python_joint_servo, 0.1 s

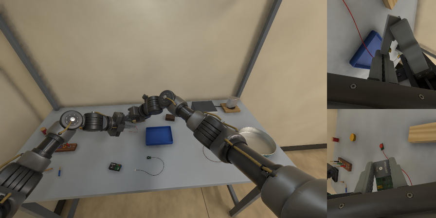R joints 62 -1 -47 46 -52 -17 -91, 715 85 104, 36 68 -64, 35 -74 -58, 29. L joints 52 22 -44 75 -58 -10 -37, 664 63 98, 34 -74 -58, 37 -46 81, 2. Torso joints 791. Camera 134 -14 647, 75 -12 -65, -16 -99 0
right.servo_j([1.088, -0.015, -0.826, 0.798, -0.903, -0.301, -1.590])
right.gripper.move(0.029)
left.servo_j([0.900, 0.389, -0.759, 1.302, -1.011, -0.171, -0.643])
left.gripper.move(0.002)
torso.move(0.791)

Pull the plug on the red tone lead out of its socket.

right.servo_j([1.088, -0.016, -0.827, 0.797, -0.898, -0.302, -1.592])
right.gripper.move(0.000)
left.servo_j([0.886, 0.394, -0.756, 1.343, -1.012, -0.190, -0.622])
left.gripper.move(0.000)
